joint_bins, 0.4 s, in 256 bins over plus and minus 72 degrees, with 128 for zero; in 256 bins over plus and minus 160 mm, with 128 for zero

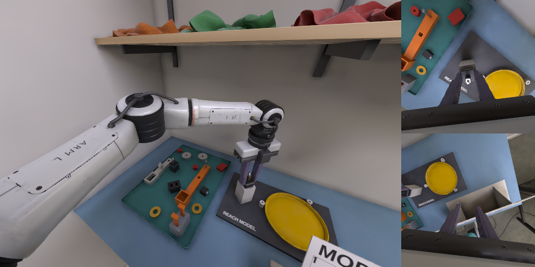R joints 142 64 -108 115 -57 108 -87, 334 -299 323, 0 0 -100, -65 -76 1, 40. L joints 99 0 -100 63 -78 85 -83, 517 -32 128, 0 0 -100, 57 -82 0, 35. Torso joints 340. Base. Camera 155 29 530, 80 27 -54, 32 -95 0

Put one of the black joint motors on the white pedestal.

128 128 128 127 128 128 128 80 128 127 124 128 130 125 127 0 126 128 128 128
